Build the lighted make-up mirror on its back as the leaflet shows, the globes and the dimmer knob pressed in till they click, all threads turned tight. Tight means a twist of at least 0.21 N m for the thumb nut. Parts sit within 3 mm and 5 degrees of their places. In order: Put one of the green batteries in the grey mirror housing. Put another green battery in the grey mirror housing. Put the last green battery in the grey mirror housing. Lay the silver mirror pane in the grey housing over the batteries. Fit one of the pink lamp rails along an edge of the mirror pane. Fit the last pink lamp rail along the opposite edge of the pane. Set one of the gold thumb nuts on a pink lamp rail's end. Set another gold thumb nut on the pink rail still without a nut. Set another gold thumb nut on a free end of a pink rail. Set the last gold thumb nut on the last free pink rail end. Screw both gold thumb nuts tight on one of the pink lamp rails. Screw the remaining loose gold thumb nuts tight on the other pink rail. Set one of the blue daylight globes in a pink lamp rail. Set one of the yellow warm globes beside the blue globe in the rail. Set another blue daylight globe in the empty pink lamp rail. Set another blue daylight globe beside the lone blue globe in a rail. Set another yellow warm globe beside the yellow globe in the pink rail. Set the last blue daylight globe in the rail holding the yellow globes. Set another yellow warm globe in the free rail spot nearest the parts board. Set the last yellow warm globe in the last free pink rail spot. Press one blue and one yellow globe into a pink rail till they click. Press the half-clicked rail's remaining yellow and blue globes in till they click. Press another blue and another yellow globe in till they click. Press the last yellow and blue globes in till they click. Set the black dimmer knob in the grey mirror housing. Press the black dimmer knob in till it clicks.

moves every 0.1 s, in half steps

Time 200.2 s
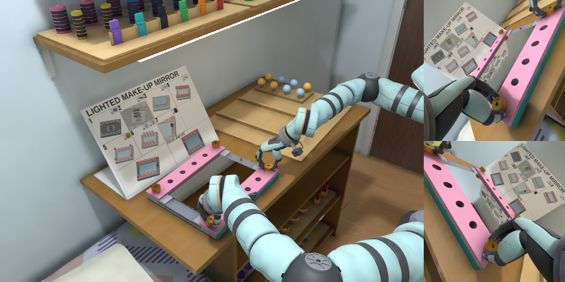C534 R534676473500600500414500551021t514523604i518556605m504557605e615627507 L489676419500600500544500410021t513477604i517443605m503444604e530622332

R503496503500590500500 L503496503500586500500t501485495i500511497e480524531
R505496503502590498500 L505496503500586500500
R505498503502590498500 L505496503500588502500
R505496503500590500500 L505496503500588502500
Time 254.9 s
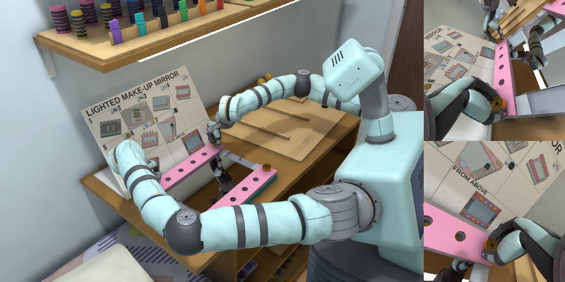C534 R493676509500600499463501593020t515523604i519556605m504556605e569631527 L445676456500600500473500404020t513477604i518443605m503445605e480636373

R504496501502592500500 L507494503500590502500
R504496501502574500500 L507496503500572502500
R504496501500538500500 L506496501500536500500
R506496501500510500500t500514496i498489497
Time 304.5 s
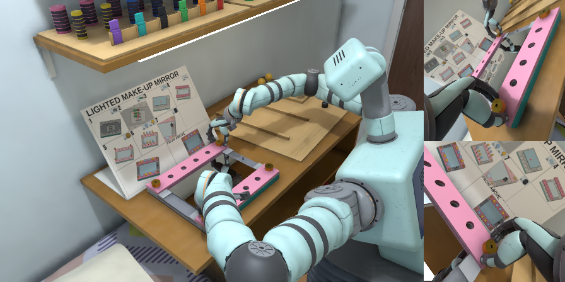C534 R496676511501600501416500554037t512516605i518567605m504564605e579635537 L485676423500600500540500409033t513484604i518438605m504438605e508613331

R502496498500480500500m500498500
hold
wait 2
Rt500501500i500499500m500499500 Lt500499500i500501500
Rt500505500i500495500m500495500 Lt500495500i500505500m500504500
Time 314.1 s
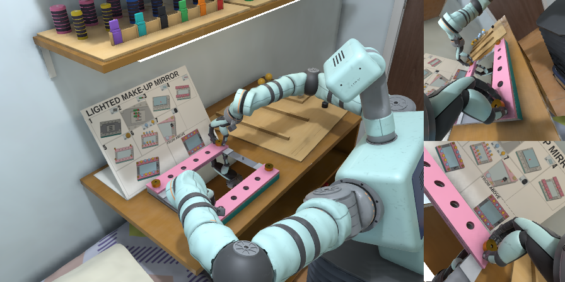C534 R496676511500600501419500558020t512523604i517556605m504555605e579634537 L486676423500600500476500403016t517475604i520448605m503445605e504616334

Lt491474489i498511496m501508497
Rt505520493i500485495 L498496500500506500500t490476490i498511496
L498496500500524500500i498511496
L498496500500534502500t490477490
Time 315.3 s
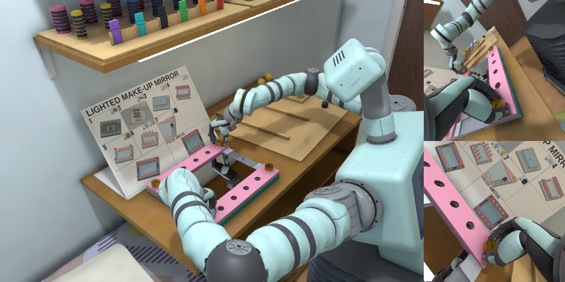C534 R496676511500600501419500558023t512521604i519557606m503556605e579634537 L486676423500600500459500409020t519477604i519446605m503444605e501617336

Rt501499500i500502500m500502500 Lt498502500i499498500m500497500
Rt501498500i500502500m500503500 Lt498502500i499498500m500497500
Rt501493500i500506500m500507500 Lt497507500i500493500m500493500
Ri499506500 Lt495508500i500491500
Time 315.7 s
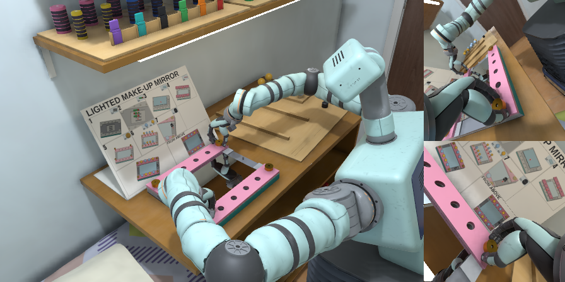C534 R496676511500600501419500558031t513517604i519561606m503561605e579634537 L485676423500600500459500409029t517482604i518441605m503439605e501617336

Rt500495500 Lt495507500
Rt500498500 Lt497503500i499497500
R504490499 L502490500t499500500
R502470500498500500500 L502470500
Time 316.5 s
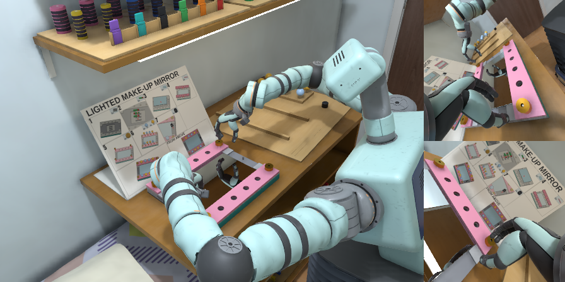C534 R503667504500600500414500551038t513514604i518564606m503564605e583629539 L479667429500600500472500404037t513486605i517436605m503436605e497619340

R589494420500468498500 L416494581500450502500e444526568
R592498418500468498500 L412498584500446502500e447522576
R592500418500468498500 L414498581500446502500e453518581
R589498420500470498500 L417496578500450502500e458516585
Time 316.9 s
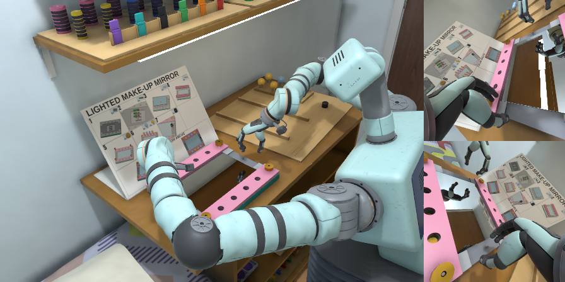C534 R524667484499600501403499526038t513514604i518564606m503564605e587626541 L457667449501600499515499401037t513486605i517436605m503436605e486623356

R579500431498472498500 L426500570501456504500e466512584
R556506450498480498500 L448504551501468504500
R534506470500488498500 L472504529501480504500
R517502486 L488502511501490504500
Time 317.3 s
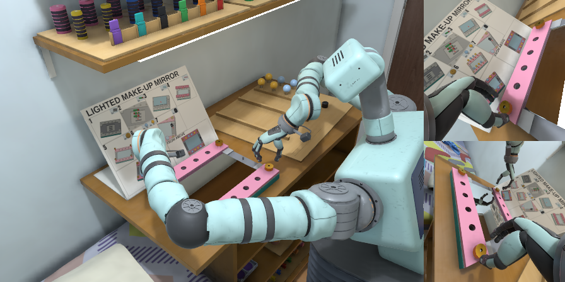C534 R534669474500600500401500513038t513514604i518564606m503564605e586625540 L447669459500600499535499406037t513486605i517436605m503436605e482625369

R507498494 L498500502
R503498497 L502498502
R504498499
hold
hold
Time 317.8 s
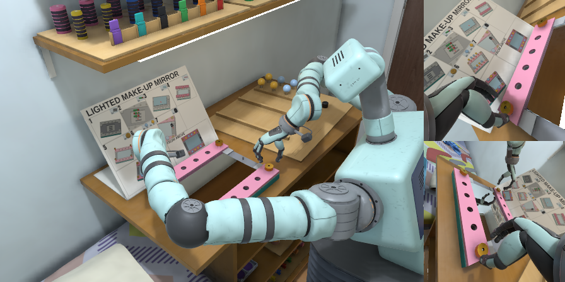C534 R534669474500600500401500513038t513514604i518564606m503564605e586625540 L447669460499600500536500407037t513486605i517436605m503436605e482625369

R504512499 L502512502500498500500
R504528499 L503526503
R504530499 L503528503
R504524499 L502524502500500498500
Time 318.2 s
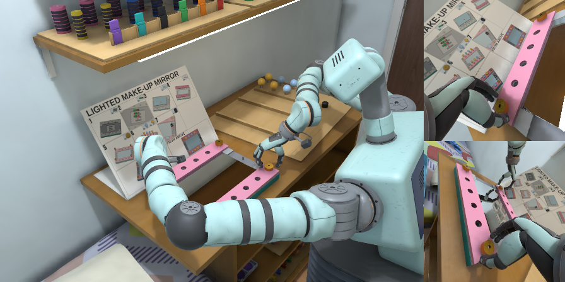C534 R535675474500600500401500513038t513514604i518564606m503564605e585629540 L447675460500600500537500407037t513486605i517436605m503436605e481627369

R502512500498500502500 L504512499
R502502502 L504502499
R502498502500500500500
hold
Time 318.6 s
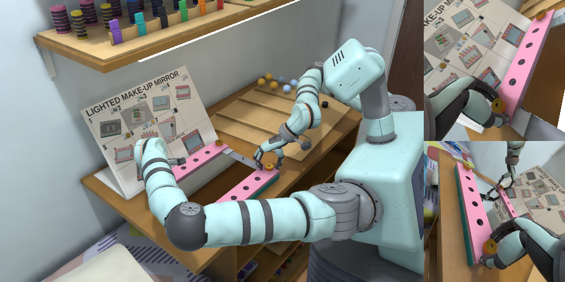C534 R535676474500600500401500513038t513514604i518564606m503564605e585631541 L447676460500600500537499407037t513486605i517436605m503436605e481628370

hold
hold
R504498499t500503500i500497500m500497500 Lt499497500i500503500m501502500
Rt500509500i500491500m500492500 Lt499491500i500508500m501508500
Rt500503500i500497500m500498500 Lt500496500i500504500m500504500
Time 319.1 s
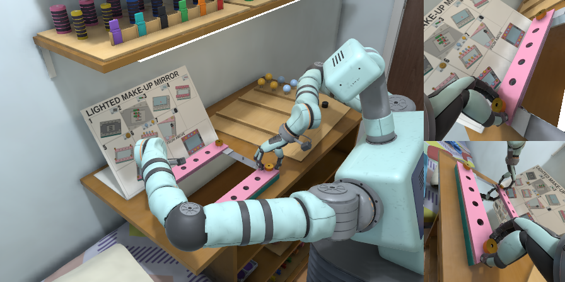C534 R535676474500600500401500513029t513519604i518560606m503560605e585631541 L447676460500600500537499407029t513481605i517440605m504440605e481628370

Rt501513497i499492498m500496499 Lt501491499i500506499
Rt500502500i500496500m500497500 Lt500499500i500502500m500501500
Rt500503500i500495500m500495500 Lt500499500i500505500m500504500
Rt500497501i500501501 Lt500502500i500499500
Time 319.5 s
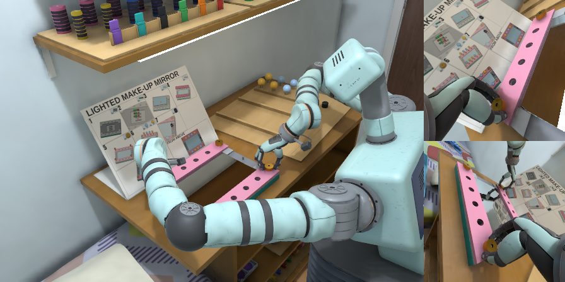C534 R535676474500600500401500513023t513521604i518557606m503557605e585631541 L447676460500600500537499407024t513480605i517442606m503443605e481628370

Rt500502500i500497499m500499500 Lt500501500m500504500
Rt501515496i499489497m500497499 Lt500492499i500506499m500501500
Rt502526491i499482494m500493497 Lt502480494i500514496m500504498
R504496499500504500500t502521493i499485495 L502496500500504502500t502479494i500514496m500505498
R502496502500522500500t502522492i499483494m501492497 L502496500500526502500t502480493i500514495
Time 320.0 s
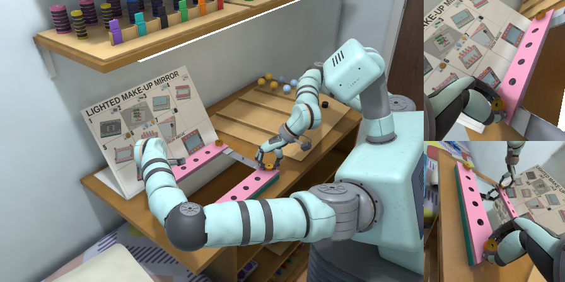C534 R535676474500600500401500514020t513523604i518556605m503556605e585630540 L447676460500600500535500407021t513477604i518444605m503445605e481628370

R504496501500544500500 L502496500500548500500t502479493i499515495m500506498
R504498501500554500500t503525491i499481493m501491497 L502496502500556500500t501476491i499517494m501507497
R505498503500552500500t505527489i498479492m500489496 L504494501500554500500t500475490i498519493
R507496503500532502500t508529488i498478492 L506494501502534500500t498473488i499521492m501507497
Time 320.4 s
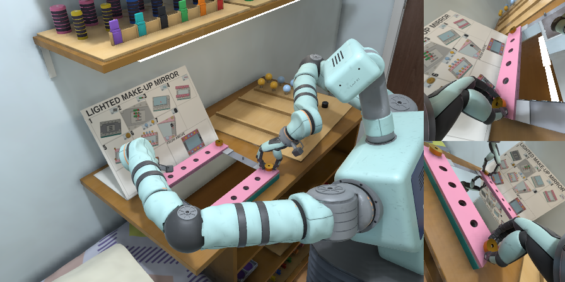C534 R535676474500600499412500548020t508524604i518555605m504556605e578619533 L446676460500600500498500400019t518476604i518443605m503446604e480633373

Lt497472488
R506496501502502500500t510529487i500478491 L506494501t495472488
L506494501498502500500
hold
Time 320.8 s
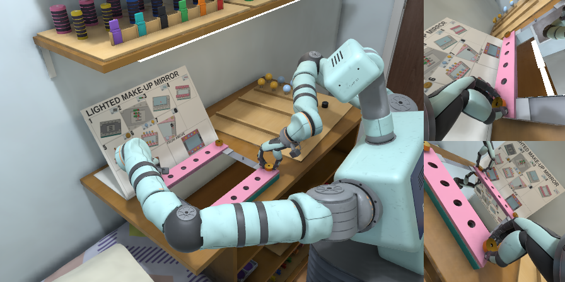C534 R535676474499600500414499552018t509524604i518556606m503554605e577617531 L446676460500600500493500400018t518476604i519444605m503446604e480633374

R504496499
R504496499500504500500t510528488i498477491 L504494501500504500500
R503496497500524500500e486486483 L504496501500524500500t494473488
R505496497500540500500t510527489i498479492m501493497 L504496501500540502500
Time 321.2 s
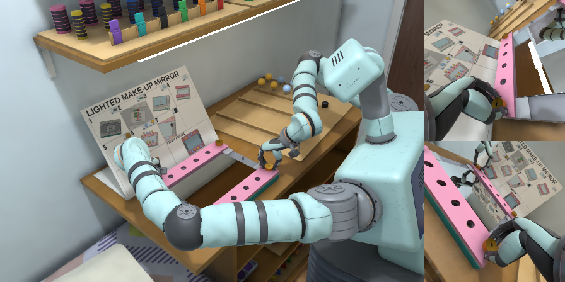C534 R535676474499600500419499558018t509524604i518556606m503554605e576615529 L446676460501600500485500401018t518476604i519444605m503446604e480634375

R506496499500530500500t511526489 L504494501500530502500
R506496499500512500500t512525490i499480492 L506494501500512500500
hold
Ri498478492 Lt492472488
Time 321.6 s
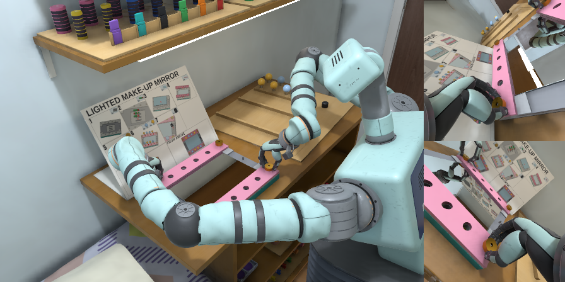C534 R535676474499600500427499568019t509524604i519556606m503555605e574611525 L446676460500600500472500404018t518476604i519444605m503446604e479635378

R504496499500506500500t513526489i497478491m500491496 L504494501500506500500
R503498497500524498500t513528488i498477491e491464469 L504496501500524500500
R505498497500540498500e499396424 L504494501500540502500
R501496496498530500500t513528487i500476490e505410431 L504494501500532502500
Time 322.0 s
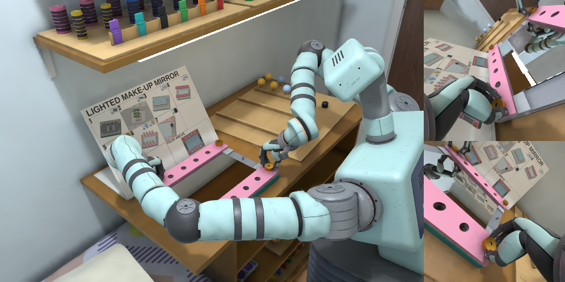C534 R536676474500600500439500579016t511526603i522557606m503551603e573599517 L447676460500600500457500410018t517476604i520447605m503446604e479636382

R497496497498512502500t512527488i495474489m500497499 L500496500t492471487i497517493m501508497
Rt512525489i495477491m500500501 Lt493472487m502510496
hold
Rt509523490i502480493m501499500
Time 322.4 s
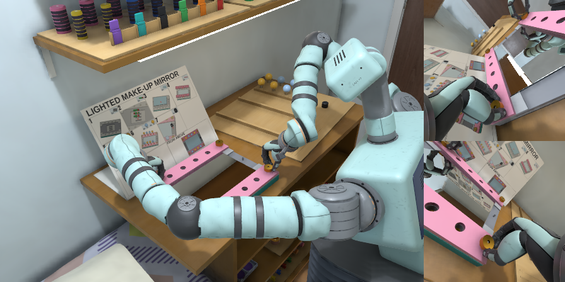C534 R536676474499600500443500582013t514526604i514554605m503549603e574595514 L447676460500600500452500412017t513475604i516448604m504443605e479637384

R495496497t507521491i503483494
Rt506520492i503484494m501499499
R495496497500500500500t505517494i501485495m500501500 L498496500500500500500t498474488i500512495m500512495
Rt504515495i501486495
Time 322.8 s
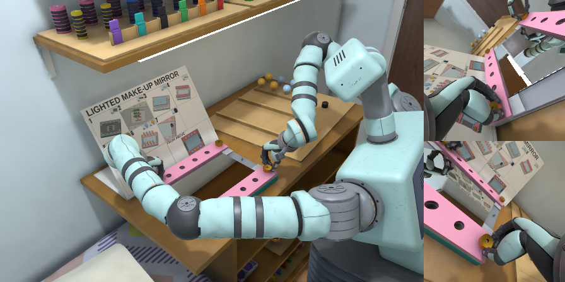C534 R536676474500600500443500582013t516526603i517555605m504548602e574595513 L447676460500600500452500412013t510473603i516453603m505442605e479637384

R498496498i500486495m500502501 Lt500476489i501509497m500514495
Rt503515495 Lt501474489i500509497m499516494
Rt503517495i499484495m500499500 Lt502476490i500501501m499519493
Rt503519493i500483494m500497499 Lt502480492i500504499m499517494
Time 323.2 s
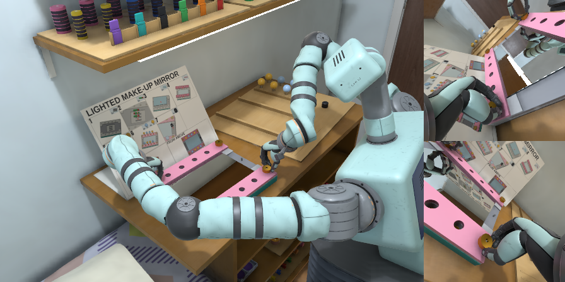C534 R535676474500600500443500582013t516526604i517554605m504550603e573595513 L447676460500600501452501412005t509469602i517462600m505442606e479637384

Rt503521492i500482494m500496499 Lt501484494i500502499m499514496
Rt502518494i500484495m500498500 Lt499494498i500500501m498510497
Rt502515495i499485495 Lt499496499i500498501
Rt502510497i499489496m500502501 Lt499499500i500496502m499508498
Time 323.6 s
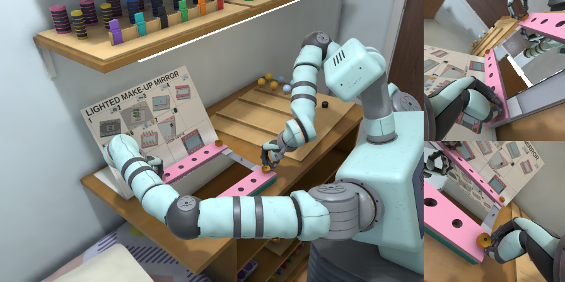C534 R535676474500600500443500582001t514533602i517548604m504546603e574595513 L447676460500600500452501412002t510467602i517460602m504445606e479637384

Rt500505499i500493498m500501501 Lt500499500
Rt499500501i500498500m500501501 Lt501500500i500496502m500506498
Rt499498501i500499500m500502501 Li500498501m500504499
Rt499492502i500505501m500507501 Lt499500500i500501500m500501500
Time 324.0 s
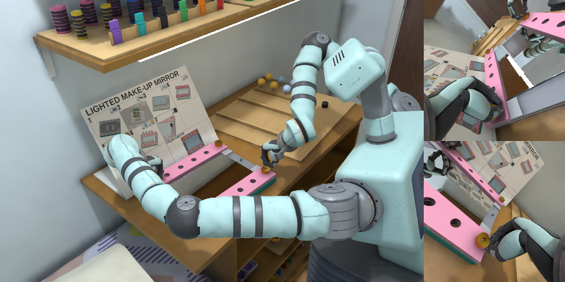C534 R535676474500600500443500582000t513535602i517546604m504548604e574595513 L447676460500600501452501412005t511468603i517456603m504446606e479637384

Rt499482502i500515501m499514501 Li500502499m500499500
Rt500478502i500520501m500517501 L502496498t499501500i500501499m500498500
Lt499502500i500498499m500498499
Lt500504500i500497500m500498499
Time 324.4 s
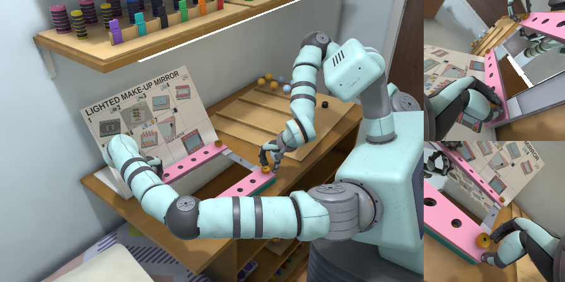C534 R535676473500600500443500582035t513516604i517564605m504564605e573595513 L447676460500600500452500412007t510469603i517457602m504443606e479637384

Rt500496500 Lt500509500i500490501m500494499
Lt501515501i500483503m500488499
Lt502515502i501482503
Lt502511501i501486502m499495500
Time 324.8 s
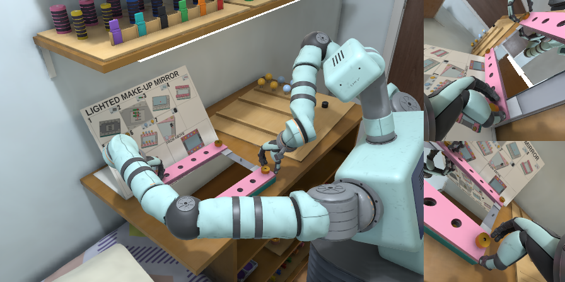C534 R535676474500600500443500582042t513512604i517567605m504566605e574595513 L447676460500600500452500412032t511482604i517442605m504433605e479637384

Lm499500500
Lt501503500i500496500
hold
hold
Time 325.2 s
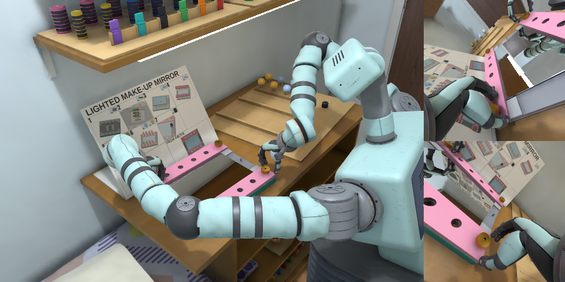C534 R535676474500600500443500582042t513512604i517567605m504566605e574595513 L447676460500600500452500412042t512488604i518434605m503433605e479637384

R502490500 L504490499
R504470499 L504470499
R504450501 L504450499
R504444501 L504442499
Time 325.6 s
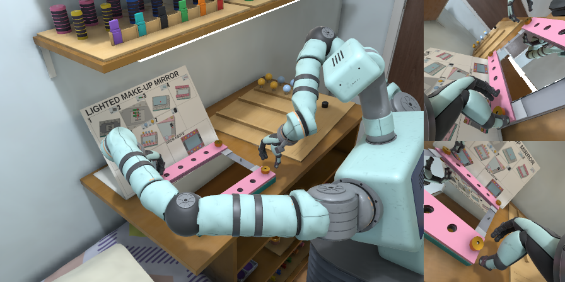C534 R535669474500600500443500582042t513512604i517567605m504566605e577591513 L447669460500600500452500412042t512488604i518434605m503433605e479634384

R502450500 L504446501
R502470500 L502468502
R502488502
L502496500
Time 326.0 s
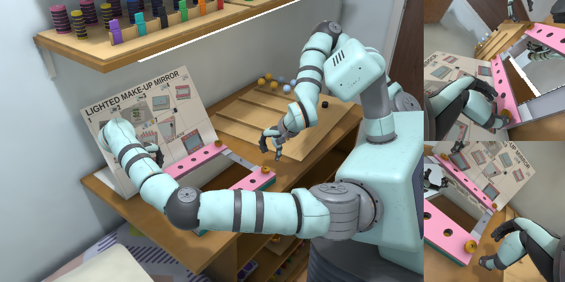C534 R535664474500600500443500582042t513512604i517567605m504566605e580587513 L446664460500600500452500412042t512488604i518434605m503433605e479631386

R502496500
hold
hold
hold
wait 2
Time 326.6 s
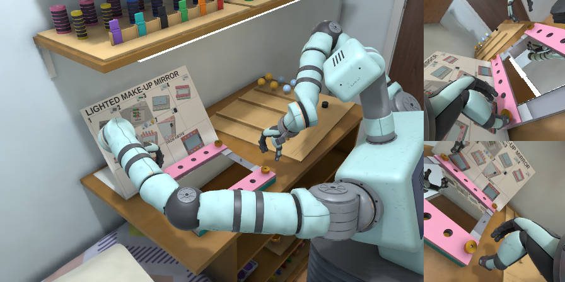C534 R535663474500600500443500582042t513512604i517567605m504566605e580587513 L447663460500600500452500412042t512488604i518434605m503433605e479631386

R511498522t500499500i500501500m500501500 L509492475500482500500
R521496548500502500500 L517486447500462500500
R532494577500504500500e552522574 L523482419500444500500
R541496599e574532592 L528478399500430500500
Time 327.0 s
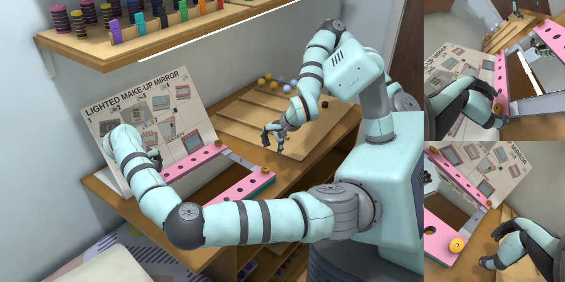C534 R539663484500600499444500583044t513511604i517567605m504567605e588589523 L449662449500600500477500403042t512488604i518434605m503433605e482628367

R544496613502504500500e591538592 L531478392500424498500
R546496619502504500500 L530478391500424498500
R546498619500504500500 L528480389500424498500
R546496619502504500500 L528478389500422498500
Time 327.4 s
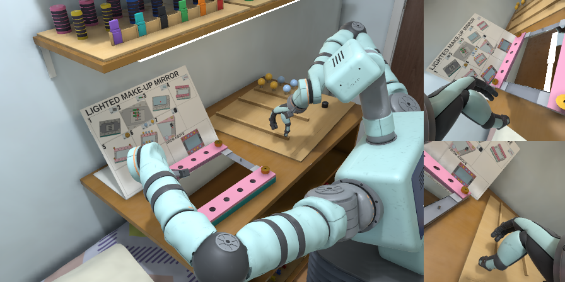C534 R548663506500600499446500584044t513511604i517567605m504567605e612598541 L453658428500600500528500404042t512488604i518434605m503433605e498617339

R546496619502504500500 L528478391500422498500
R546496619502504500500 L527480395500428498500
R546496621502504500500 L520484417498444498500
R546496619502504500500 L512488444498460498500
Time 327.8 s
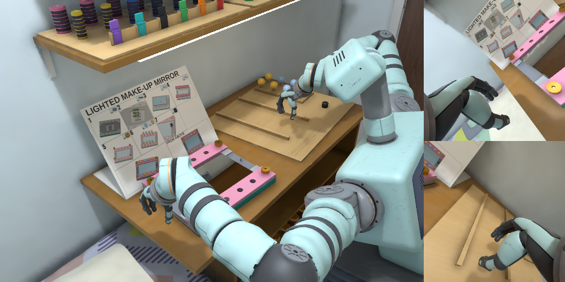C534 R559663535500600499448500586044t513511604i517567605m504567605e640608546 L459654403500600501578501437042t512488604i518434605m503433605e518608326

R544496619502506500500 L505494470498478498500
R544496619 L504496489
R546496619502504500500
R545494617502504500500 L502496498500500500500
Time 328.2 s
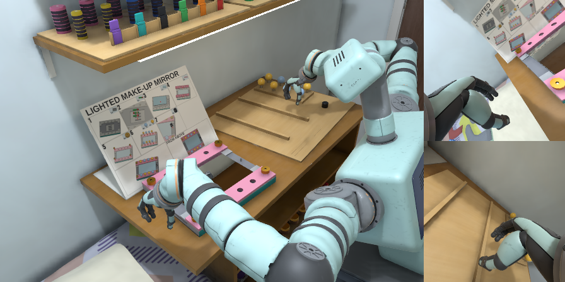C534 R570663561500600499451501587044t513511604i517567605m504567605e657614543 L460654399501600500583499445042t512488604i518434605m503433605e522607325

R545494617502504500500
R545494617502504502500
R542496613502504502500
R538498604502504500500
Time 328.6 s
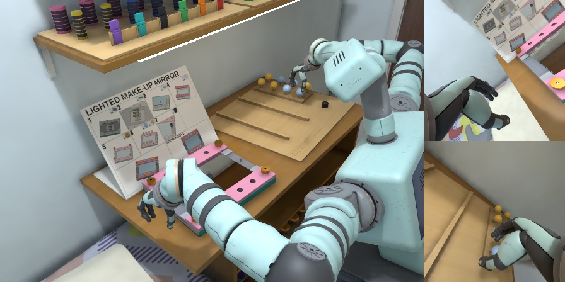C534 R579662584500600499453500588044t513511604i517567605m504567605e662616541 L460653399501600500584500445042t512488604i518434605m503433605e522607325

R528502576
R516508544
R506506519502502502500
R503500505
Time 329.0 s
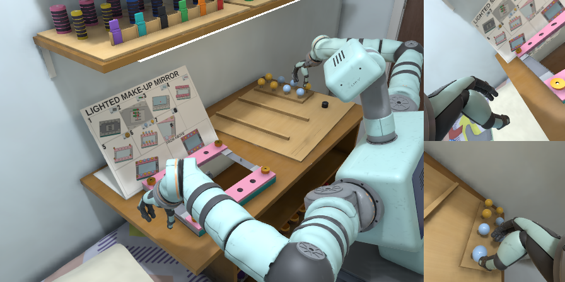C534 R584664598500600500455500589044t513511604i517568605m504567605e661616541 L460653399501600500583500445042t512488604i518434605m503433605e522607325

hold
hold
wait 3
R499496496 L502498498
hold
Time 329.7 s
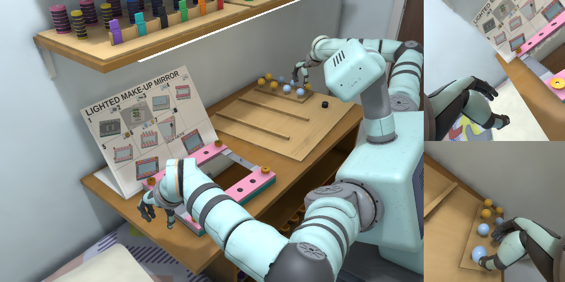C534 R584664599500600500455500589044t513511604i517567605m504567605e661616541 L460653399501600500583500445042t512488604i518434605m503433605e522607325

R500496498
hold
hold
R506516501
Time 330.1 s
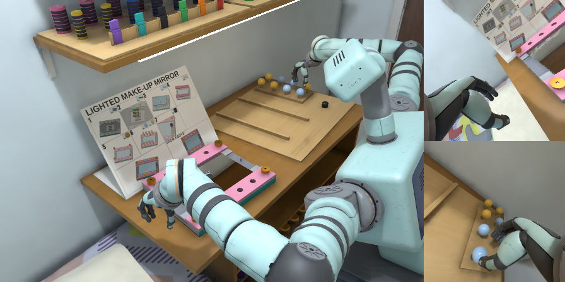C534 R584664599500600500455500589044t513511604i517568605m504567605e660616541 L460653399501600500583499445042t512488604i518434605m503433605e522607325

R511534502
R509538502498500500500
R504534501
R502520498 L500498498
